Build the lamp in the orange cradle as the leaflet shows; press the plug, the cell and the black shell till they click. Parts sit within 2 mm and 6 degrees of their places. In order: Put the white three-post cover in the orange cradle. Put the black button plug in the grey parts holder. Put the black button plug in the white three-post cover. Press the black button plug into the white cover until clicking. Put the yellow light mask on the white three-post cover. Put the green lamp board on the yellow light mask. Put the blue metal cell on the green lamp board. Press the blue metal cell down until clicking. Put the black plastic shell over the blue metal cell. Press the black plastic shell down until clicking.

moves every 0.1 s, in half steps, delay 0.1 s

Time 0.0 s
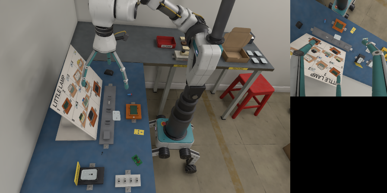C548 R470634397500600500500500400175t500404700i583548700m417548700e504576481

R503498499
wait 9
B499503499
B495512495
B490524490
B485536486
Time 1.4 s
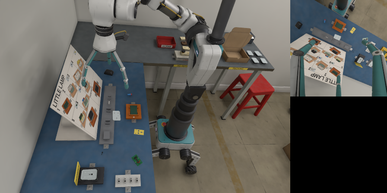C548 R471633396501600499498499400175t500404700i583548700m417548700e506576477

B482546483
B479554479
B477558477
B476559476
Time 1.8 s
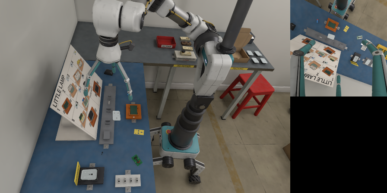C548 R477634378500600500492500400175t500404700i583548700m417548700e516576458

B476558477
B478555478
B480549480
B483542483
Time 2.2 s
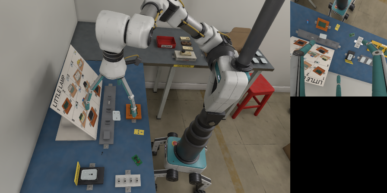C548 R481634362500600500486500401175t500404700i583548700m417548700e526576442

B487532487
B492521492
B496509497
hold
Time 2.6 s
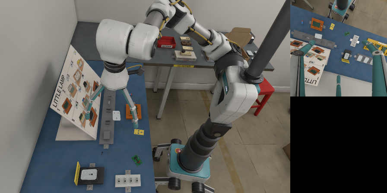C548 R482634355500600500483500401175t500404700i583548700m417548700e530575435

hold
hold
hold
hold
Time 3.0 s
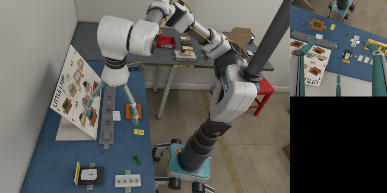C548 R483634357500600500483500401175t500404700i583548700m417548700e530575435

hold
hold
hold
hold
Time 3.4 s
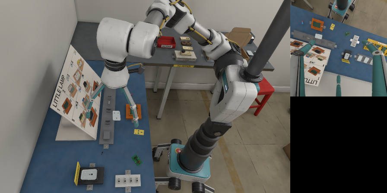C548 R483634356500600500483500401175t500404700i583548700m417548700e530576434

R501508505500498500500t500505500i496498500m504498500
R501522514t500510500i491495500m509495500
R500540528500496500500t500512500i490494500m510494500
R500554539500494500500t500511500i491494500m509494500
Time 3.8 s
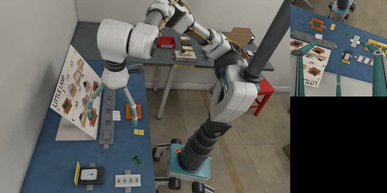C548 R483637358500600500484500401160t500414700i575543700m425543700e529577437

R501564547500492500500t500511500i491495500m509495500
R500570548500492500500t500511500i490495500m510495500e486530561
R500570548501492503500t500511500i490495500m510495500e490526561
R500570548501492503500t500511500i490494500m510494500e489530558
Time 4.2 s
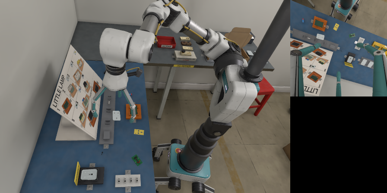C548 R482648366500600500488500401132t500428700i563537700m437537700e526581447

R500568548501492503500t500511500i491494500m509494500e491528555
R500570548499492502500t500511500i490494500m510494500
R500570548499492502500t500511500i490494500m510494500
R500570548501490503500t500511500i490494500m510494500
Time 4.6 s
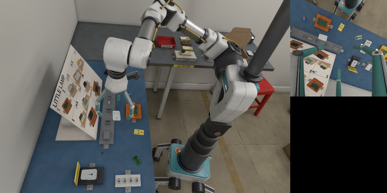C548 R482660374499600500493499400104t500442700i551529700m449529700e525586457

R500570548501490503500t500511500i490494500m510494500
R500570548501492503500t500512500i490494500m510494500e497534549
R500570548501492503500t500512491i490494493m510494493e498534547
R500570548500492504500t500512480i489494482m511494482e501530547
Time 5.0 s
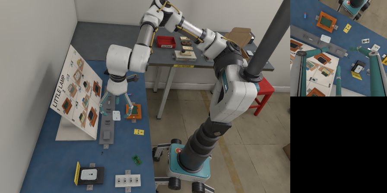C548 R481672383497600500498500400073t500458698i538522698m462522698e525591465

R501570547500492504500t500507483i493496483m507496483
R500570548501492505500t500504487i497498487m503498487
R500568548501492505500t500503499i497499499m503499499
R501570547501492505500t500514495i484491495m516491495
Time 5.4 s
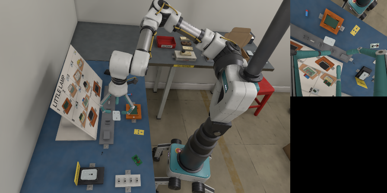C548 R481683391494600500503500400055t500466679i530517681m470517681e525597473

R500570548500492507500t500502499i497498499m503498499
R501570547500492507500t500510494i488493493m512493493
R500570548500492507500t500514492i483490490m517490490e511534545
R501570547500492507500t500518491i479488488m521488488
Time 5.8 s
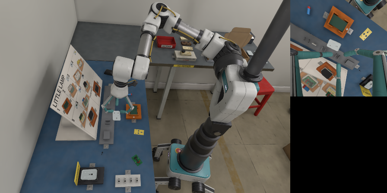C548 R480695399491600499507500400023t500480674i515508675m485508675e526603480

R501568547500492507500t500491499i510506498m490506498
R502564545500492507500t500499497i506504497m494504497
R501550535t500494498i510506498m490507498
R501536526501496503500t500497497i506503497m494503497
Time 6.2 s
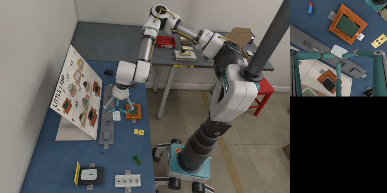C548 R480706407487599499512501401022t500482668i515509668m485509668e528608487

R502518513501498503500t500487501i512507501m488507501
R502508504t500487506i512507506m488506506
Rt500492506
Ri503502504m497502504
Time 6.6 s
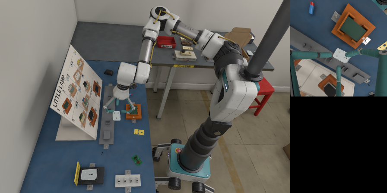C548 R480709409486599499512501401052t500467673i528516673m472516673e529610488

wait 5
R502496497
hold
hold
R500508496
R500522493500498500500
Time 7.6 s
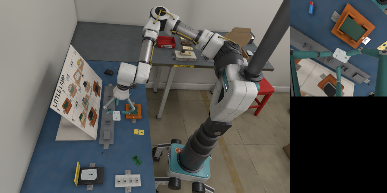C548 R480709408486599499513501401053t500467674i528517674m472517674e529610488

R497536494
R497542494499498502500e492522491
R496536495e494520494
R498528496
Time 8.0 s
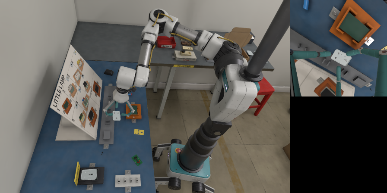C548 R479715408486599499514501401053t500467674i528517674m472517674e528613487

R499516497
hold
Ri501500501
hold
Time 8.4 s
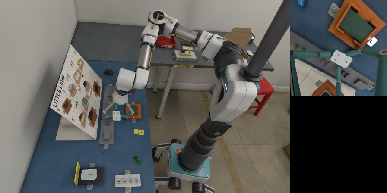C548 R479717408486599498514500401052t500467674i527516673m472517674e527614487

hold
R503504499t500505494i496498495m504497494
R501506498
R501508498t500504495m504498495
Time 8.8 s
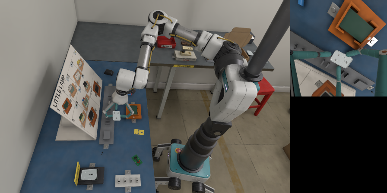C548 R479717408486599498513500401046t500471669i525515669m473514670e527615487

R501506498t500502498i502501501m499501501
R503506499t500502499i499500500m502501500
R503508499t500504498i497498499m504499499
Rm505498498
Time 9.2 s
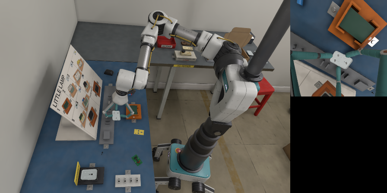C548 R479718408486599498514500401044t500474667i525515668m473515670e527615487

Rt500503499i497498499m505498497
Ri497498499m505498497
R503504499
R503498499
R503492499
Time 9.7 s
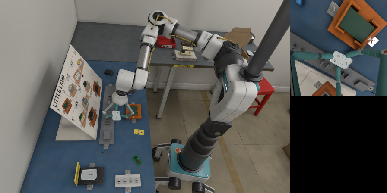C548 R479718407486599498513500401043t500476666i525514666m473514669e527615486

R503484499502500497500
R503474499503500490500
R501468498502500485500i496499499
R502466497502500480500
